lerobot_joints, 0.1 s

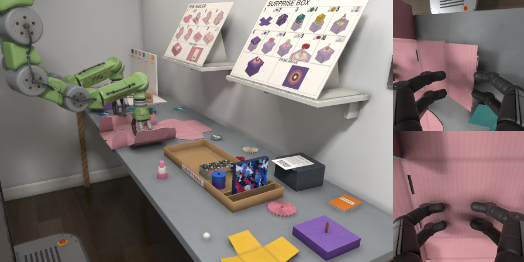R joints -17 0 47 51 138 122 67, 516 -60 0, 2 0 -100, 2 100 0, 42, tips 18 -30 130, 18 29 130, -18 29 131, -18 -30 130. L joints 8 -1 43 65 68 -140 -42, 509 201 35, 0 -24 -97, 4 97 -24, 46, tips 19 33 131, 18 -29 131, -18 -29 130, -18 32 131. Torso joints 707. Base. Camera -5 -1423 533, 48 81 -33, 86 -51 1
{"right_j1.pos": -17.2, "right_j2.pos": 0.1, "right_j3.pos": 47.5, "right_j4.pos": 51.3, "right_j5.pos": 138.3, "right_j6.pos": 121.6, "right_j7.pos": 66.7, "right_grip.pos": 33, "right_thumb_x.pos": 18.4, "right_thumb_y.pos": -29.7, "right_thumb_z.pos": 130.4, "right_index_x.pos": 18.4, "right_index_y.pos": 28.5, "right_index_z.pos": 130.3, "right_middle_x.pos": -18.4, "right_middle_y.pos": 28.7, "right_middle_z.pos": 130.7, "right_ring_x.pos": -18.4, "right_ring_y.pos": -29.8, "right_ring_z.pos": 130.5, "left_j1.pos": 8.0, "left_j2.pos": -1.1, "left_j3.pos": 43.1, "left_j4.pos": 65.0, "left_j5.pos": 67.9, "left_j6.pos": -139.6, "left_j7.pos": -42.3, "left_grip.pos": 36, "left_thumb_x.pos": 18.8, "left_thumb_y.pos": 32.6, "left_thumb_z.pos": 131.4, "left_index_x.pos": 18.4, "left_index_y.pos": -29.0, "left_index_z.pos": 130.7, "left_middle_x.pos": -18.4, "left_middle_y.pos": -28.8, "left_middle_z.pos": 130.5, "left_ring_x.pos": -18.4, "left_ring_y.pos": 32.3, "left_ring_z.pos": 130.9, "t1.pos": 706.5, "forward.pos": 0.0, "left.pos": 0.0, "turn_left.pos": 0.0}

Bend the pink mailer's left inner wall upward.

{"right_j1.pos": -17.3, "right_j2.pos": 1.2, "right_j3.pos": 44.4, "right_j4.pos": 50.2, "right_j5.pos": 139.9, "right_j6.pos": 118.6, "right_j7.pos": 68.6, "right_grip.pos": 49, "right_thumb_x.pos": 18.4, "right_thumb_y.pos": -29.9, "right_thumb_z.pos": 131.9, "right_index_x.pos": 18.4, "right_index_y.pos": 46.6, "right_index_z.pos": 137.2, "right_middle_x.pos": -18.4, "right_middle_y.pos": 32.6, "right_middle_z.pos": 133.7, "right_ring_x.pos": -18.4, "right_ring_y.pos": -38.0, "right_ring_z.pos": 135.5, "left_j1.pos": 6.1, "left_j2.pos": -1.9, "left_j3.pos": 46.4, "left_j4.pos": 63.8, "left_j5.pos": 70.4, "left_j6.pos": -142.1, "left_j7.pos": -38.1, "left_grip.pos": 24, "left_thumb_x.pos": 17.9, "left_thumb_y.pos": 27.7, "left_thumb_z.pos": 130.4, "left_index_x.pos": 18.4, "left_index_y.pos": -29.2, "left_index_z.pos": 130.8, "left_middle_x.pos": -18.4, "left_middle_y.pos": -29.1, "left_middle_z.pos": 130.8, "left_ring_x.pos": -18.4, "left_ring_y.pos": 27.4, "left_ring_z.pos": 130.0, "t1.pos": 704.8, "forward.pos": 0.0, "left.pos": -0.1, "turn_left.pos": 0.0}
